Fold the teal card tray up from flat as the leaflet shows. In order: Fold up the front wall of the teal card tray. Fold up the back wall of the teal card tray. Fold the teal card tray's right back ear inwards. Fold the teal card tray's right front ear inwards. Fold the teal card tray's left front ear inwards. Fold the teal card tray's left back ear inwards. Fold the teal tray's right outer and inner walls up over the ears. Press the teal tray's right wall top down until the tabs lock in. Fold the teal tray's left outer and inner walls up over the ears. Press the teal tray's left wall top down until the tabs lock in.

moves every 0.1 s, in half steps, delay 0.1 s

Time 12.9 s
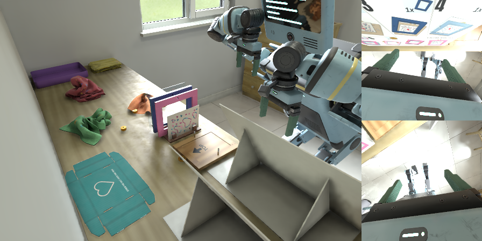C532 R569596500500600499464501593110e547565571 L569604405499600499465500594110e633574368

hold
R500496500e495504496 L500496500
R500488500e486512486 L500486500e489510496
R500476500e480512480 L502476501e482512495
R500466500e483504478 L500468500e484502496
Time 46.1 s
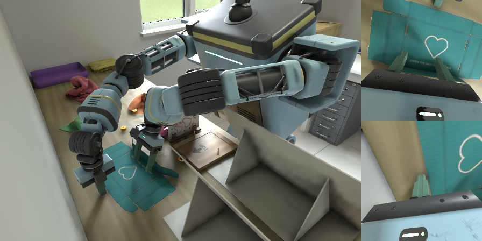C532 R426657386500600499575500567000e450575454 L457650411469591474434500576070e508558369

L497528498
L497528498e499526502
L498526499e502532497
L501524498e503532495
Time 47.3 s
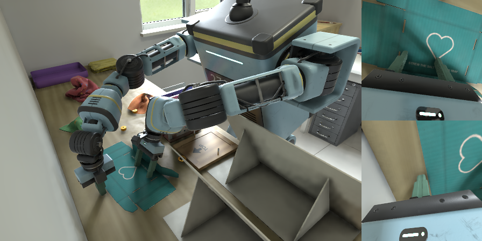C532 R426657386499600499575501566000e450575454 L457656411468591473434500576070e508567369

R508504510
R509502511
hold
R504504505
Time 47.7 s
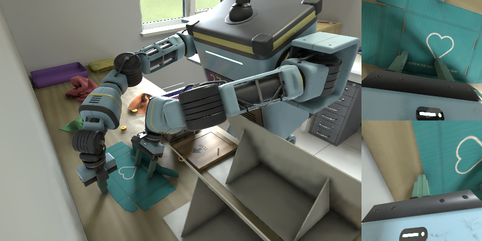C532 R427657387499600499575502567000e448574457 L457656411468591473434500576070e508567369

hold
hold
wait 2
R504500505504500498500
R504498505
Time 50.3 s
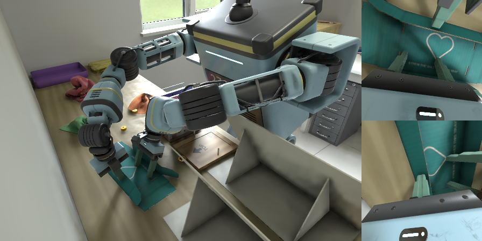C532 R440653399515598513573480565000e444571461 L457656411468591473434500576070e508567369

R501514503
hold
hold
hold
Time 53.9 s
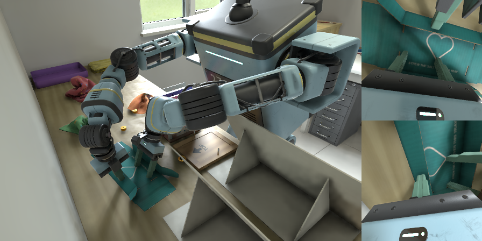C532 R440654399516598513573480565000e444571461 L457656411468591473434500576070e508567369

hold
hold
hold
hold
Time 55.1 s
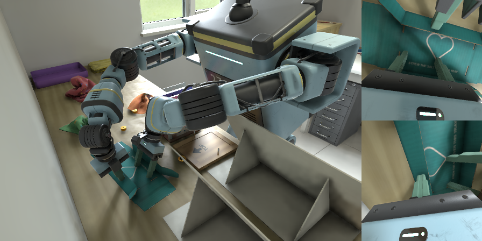C532 R440654399516598513573480565000e444571461 L457656411468591473434500576070e508567369

R498508499500498500500
R495498497500494500500
R491488492497488501500
R484482487494482501500
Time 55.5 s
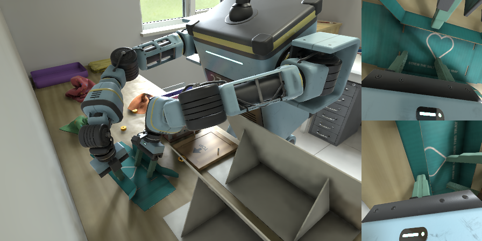C532 R439652398514598513569481570000e444570461 L457656411468591473434500576070e508567369

R481480482492478502500
R475486481488472504500
R468492479486468507500
R462498484486468510500
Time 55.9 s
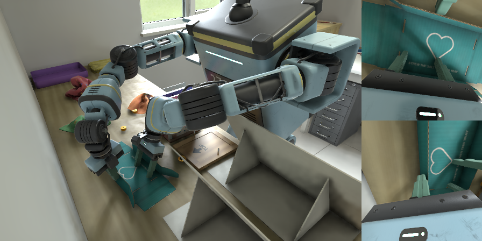C532 R435649394509599508556489582000e444568461 L457656411468591473434500576070e508567369

R456504490485468512500
R452508504487468513500
R447508515489466512500
R445506528491466511500
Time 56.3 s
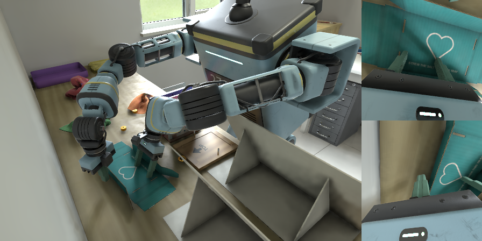C532 R424649396497600498531503595000e441568466 L457656411468591473434500576070e508567369

R444508540492466509500
R444508547494464508500
R442508550497464508500
R444506552498466506500
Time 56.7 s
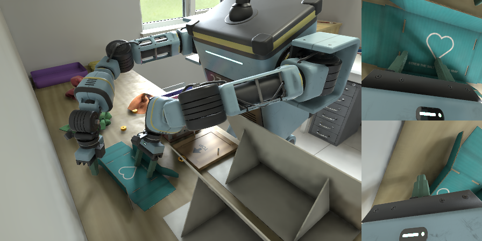C532 R412650406492599493504508600000e437567477 L457656411468591473434500576070e508567369

R448508552499466504500
R452510554503464502500
R459510554504464501500
R480510552504466498500
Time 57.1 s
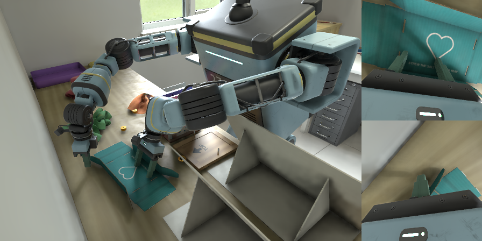C532 R403651417491599492480506598000e434568487 L457656411468591473434500576070e508567369

R505508547505466496500e493492536
R528508548506466492500e493488543
R545506547503466488500e494490552
R564510533500468486500
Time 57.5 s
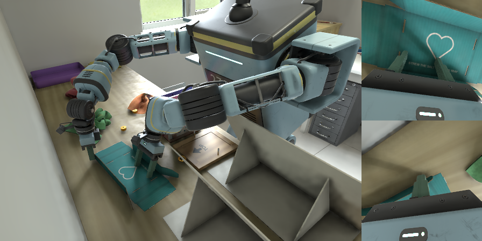C532 R409653427498600494456505590000e433566497 L457656411468591473434500576070e508567369

R570504506497470486500
R566508477494472487500
R554508455491474489500
R538510443489480491500
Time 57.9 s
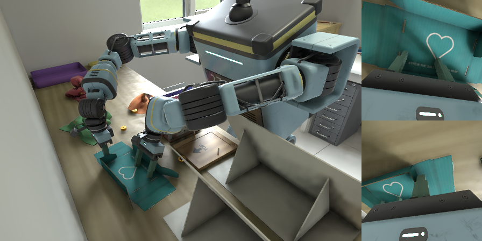C532 R425654423510599489437514576000e433568498 L457656411468591473434500576070e508567369

R518508445490488493500
R502506458493494496500
R496506473
R498504489498500499500
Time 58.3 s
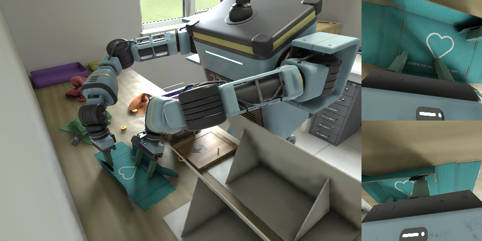C532 R426654415512598486435519573000e434571492 L457656411468591473434500576070e508567369

R506500506499500497500
R520494531501500498500
R533486551504500498500e492474548
R535474559509500497500
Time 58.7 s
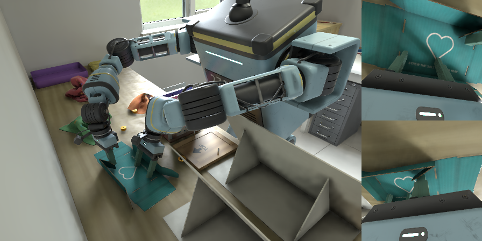C532 R431653421513598487435519573000e433568498 L457656411468591473434500576070e508567369

R532464560515500496500
R532458564522498493500
R533460570526498491500
R539474574531498490500
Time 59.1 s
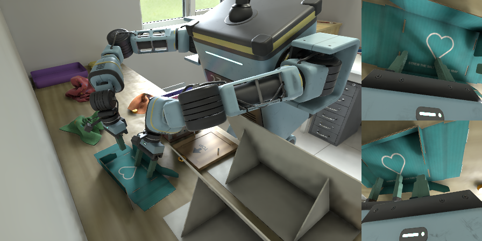C532 R438644435518598500435511575000e432561506 L457656411468591473434500576070e508567369

R545490576534496489500e501482506
R540506566531496487500
R528514555524496485500
R510528543518498488500
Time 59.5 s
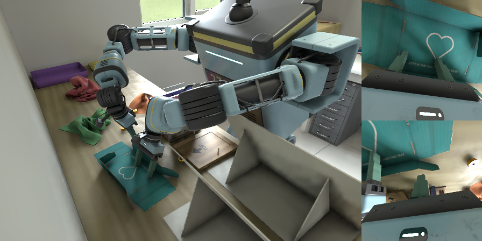C532 R448645451527593523433501574000e433560508 L457656411468591473434500576070e508567369

R490536529509500494500
R475538519
R461532512496500502500
R445522492491500506500
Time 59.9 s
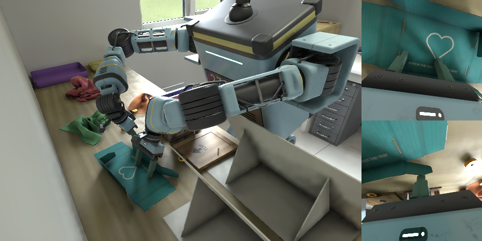C532 R443651455528593524433500575000e433564509 L457656411468591473434500576070e508567369

R436514469486502507500
R443510445482502509500e499502480
R458508433476504511500e499500480
R487506429473504511500
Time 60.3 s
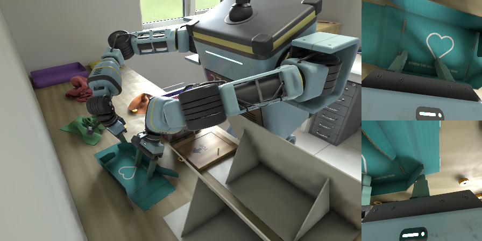C532 R432653446522597512434506575000e433565506 L456656410468591472433500574070e508567369

R517508427471504507500
R538508439476502501500
R544506455478502497500 L502528504
R547508473482502495500
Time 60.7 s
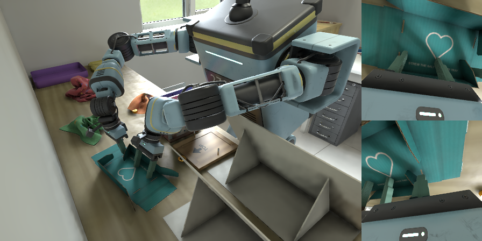C532 R440654432520598491436520574000e433567506 L456656410469591472433500574070e508567369

R540506491487502494500
R524504499
R512502501
hold
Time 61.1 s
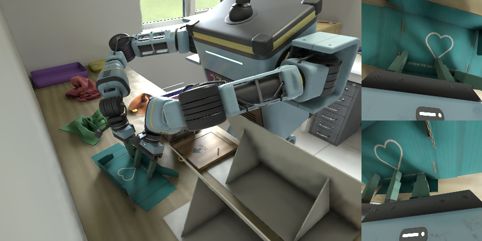C532 R445654431522597487437524574000e433568508 L456656410469591472433500574070e508567369

hold
hold
R483500489500500500500
R469498474499500504500
R460498466497500508500
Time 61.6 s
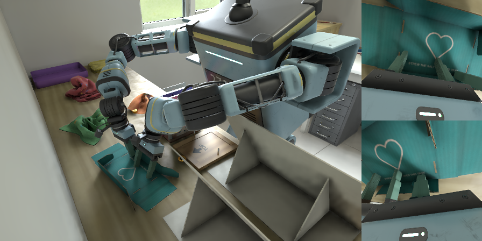C532 R442654429521597487436523574000e433568506 L456656410469591472433500574070e508567369

R458500465499500509500e498494467
R465504469499500509500
R471506476498500511500
R481510485500500507500
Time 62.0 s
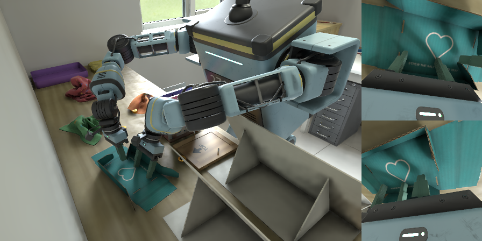C532 R435654423514598486435520573000e433568500 L456656410469591472433500574070e508567369

R492514494
R497518501502500501500
R497518501
R497516501
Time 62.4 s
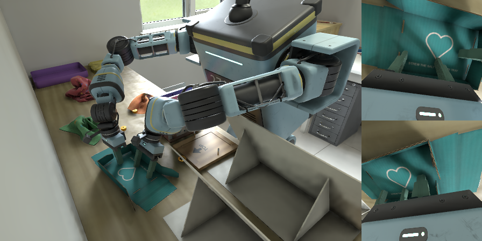C532 R434656422512598486435518573000e433569498 L456656410469591472433500574070e508567369

R497518501502500501500
hold
hold
R497518501 L505506503502504497494
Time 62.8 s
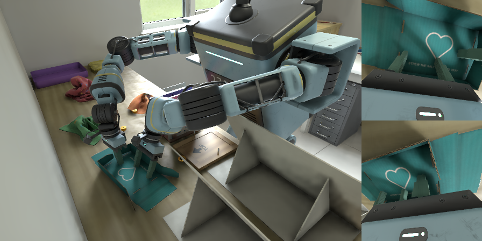C532 R434657422511599487434517574000e433569498 L456656410468590472433500574070e508567369

R497520501 L506484502503504495480
L511464498
R499522502 L513452492505502496467
L524456489509498489500
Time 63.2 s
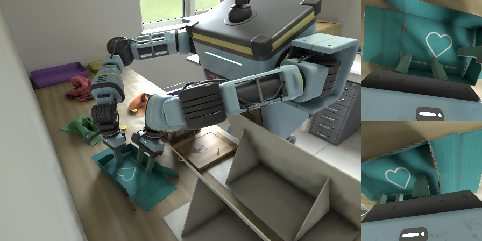C532 R434657422511599487434517574000e433569498 L459649410470592474434500575036e509562365

L529464488513496484464
L528474490512496486500
L523486491511496488500
L512494496
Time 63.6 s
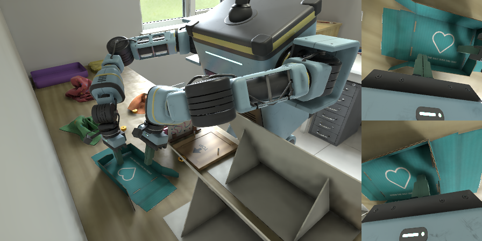C532 R434657422511599487434517574000e433569498 L465643408479596480432500573000e513558358

L502500497
hold
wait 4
L496504499
hold
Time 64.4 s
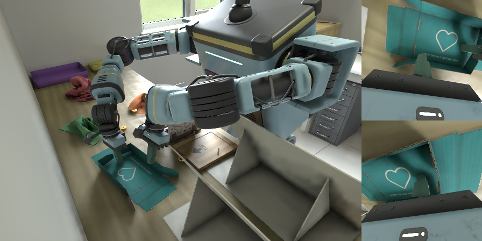C532 R434657422511599487434517574000e433569498 L466643408481596482431500573000e513558357

hold
hold
R499522497 L499502497 B500500499
R501522491500498500500 L501502491501498498500 B500500496
R504522483498496499500 L504502486501496498500 B500500492
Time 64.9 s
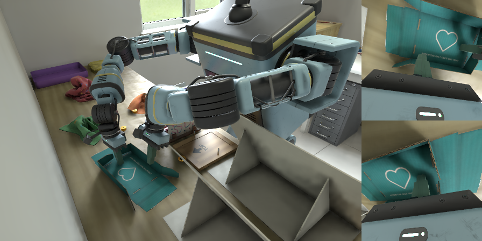C532 R434657422511599487434517573000e433569498 L466643408481597482431500573000e513558357

R507522476498494499500 L508502481500494500500 B500500487
R508522469501492498500 L508502477500494500500 B500500484
R510522466501492498500 L510502473500492500500 B500500481
R510522464500492500500 L512502472500492500500 B500500480
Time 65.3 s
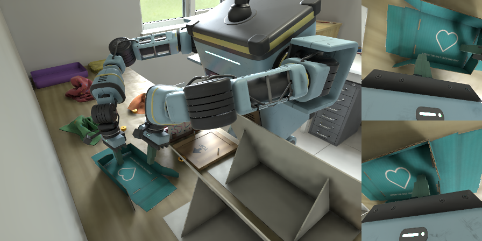C532 R434657422512598487434517573000e436570498 L466643408481597482431500573000e510557356

R510522464500492500500 L512502472500492500500 B500500480
R511522465498492499500 L511502474500492500500 B500500481
R509522468498492499500 L509504475501494498500 B500500483
R507522474501494498500 L508502481501494498500 B500500485
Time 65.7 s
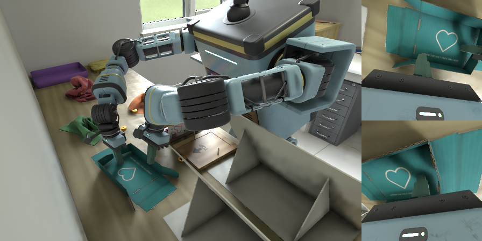C532 R434657422511598486434518573000e439572499 L466643408481597482431500573000e507557354

R506522480501496498500 L506502485 B500500489
R504522488500498500500 L503502490500498500500 B500500494
hold
hold
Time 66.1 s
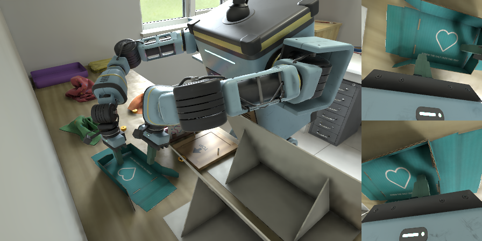C532 R434657422511598487434517573000e440572498 L466643408481597482431500573000e506557354

R498502499
Le496480509
Le490448529
R500504500 L501500503e489432541
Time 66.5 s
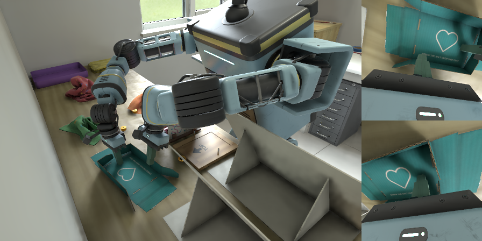C532 R434656422511599487434517573000e440572498 L466643407481597482431500573000e505552356

Le490438542
Le491440549
L500500500e494440553
Le496444558
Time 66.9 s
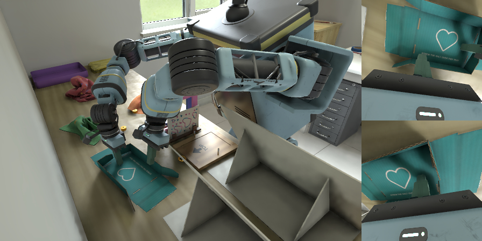C532 R433656422511598487434517573000e440572498 L466643407481597482431500573000e503538367

Le497466543
hold
hold
hold
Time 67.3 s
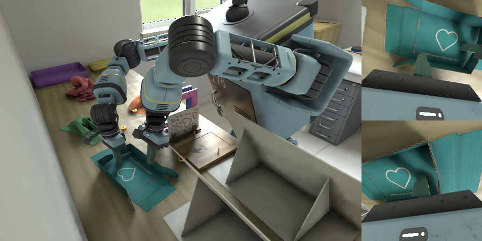C532 R433656422511598487434517573000e440572499 L466643407481597482431500573000e503533372

L517502506504500497500e503510481
L535502511505500494500e504518469
L553504515507500490500
L564504519511498487500
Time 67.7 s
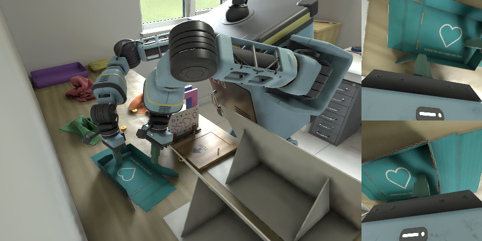C532 R433656422511598487434517573000e440572498 L474643410487598486431501572000e504535368

L562508519511498483500
L551514514510500480500
L539528502503500481500
L528536489497498483500
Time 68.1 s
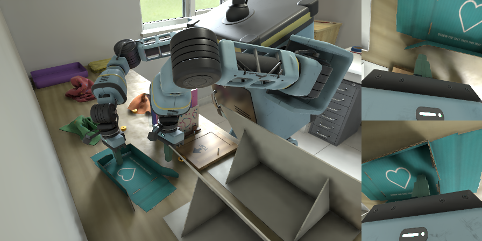C532 R433656422511598487434517573000e440572498 L485648412500600491431507572000e504538364

L519536476492498485500e494536490
L508530462489500490500e500540478
L486522446484500496500e505542467
L461512438480498504500e508538470
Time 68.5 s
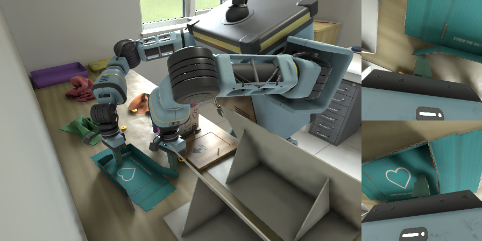C532 R433656422511598487434517573000e440572499 L484653402505598481431517570000e503547360

L443508449481500511500e504534482
L431506468486500515500
L429508498495500515500
L431504526504502515500
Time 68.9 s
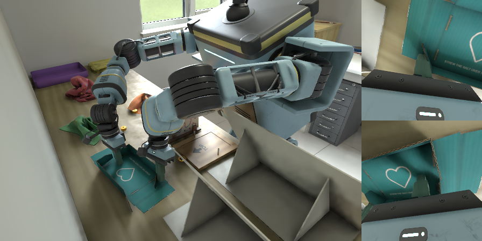C532 R433656422511599487434517574000e440572498 L470654398495596474429515569000e503553360

L444506546512504512500
L459506551515504510500
R498500499500500500510 L519498480496498496500
R498500499500500500505
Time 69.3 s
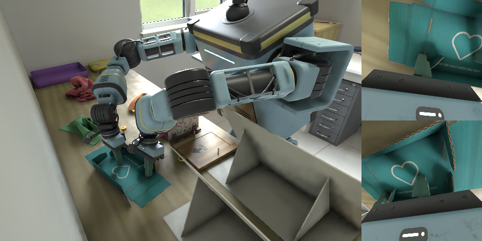C532 R433656422511598487434517573008e440572498 L467654400494597475429513569000e502555362

hold
hold
hold
hold
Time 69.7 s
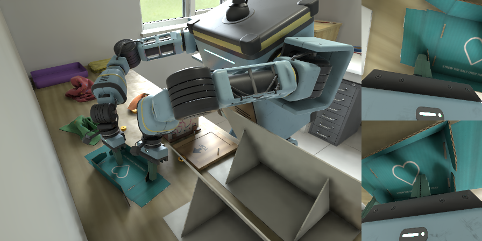C532 R433656422511598487434517573000e440572498 L468654400494597475429513569000e502554361

hold
R496492500
R492486503
R482488505500496500500
R477494506500490500500 L500500500502502501500
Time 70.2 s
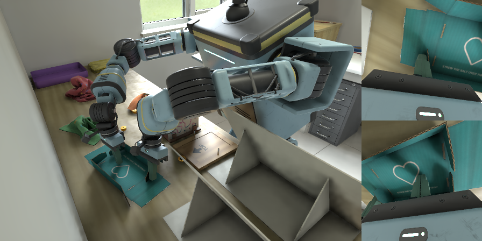C532 R431654422511599487434517573000e440571499 L468654399494597475429513569000e502554361

R475498505498488499500 L500500500504502502500
R479502505498490499500 L500498500504500502500
R487512505500494500500
R496520503 L500500500502500501500
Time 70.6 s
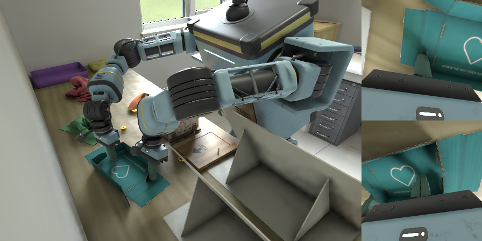C532 R427655423512598487429518568000e440572499 L467654399493597477429511570000e503554359

R500524500 L496500503504500500500
R500522500 L493500505504500500500
R500522500 L484502510504498500500
R500524500 L476502513506496501500
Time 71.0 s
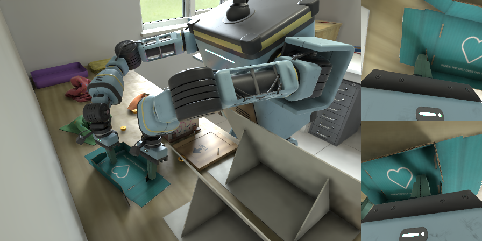C532 R427657423512598487428518568000e440573499 L467654400492598480429509570000e503554359

L474500512
L479500510504498500500
L488500505
hold
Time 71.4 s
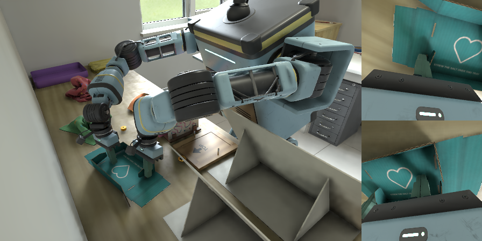C532 R427657423512598487428518568000e440573498 L463654403493598483428506569000e503556360

hold
hold
hold
L496500498
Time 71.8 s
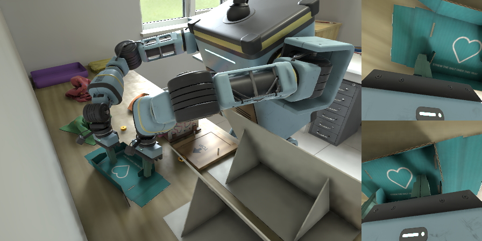C532 R427657423512598487428517568000e440573498 L463654403492598483428506569000e503556360

L495498497
hold
hold
L498502499
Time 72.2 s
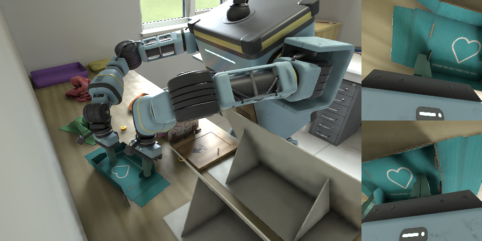C532 R427657423512598487428517568000e440573498 L462653403492598483428506569000e503556360

L496502500498500499500
L488504505495498502500
L479506514492498503500
L474508525
L473510531
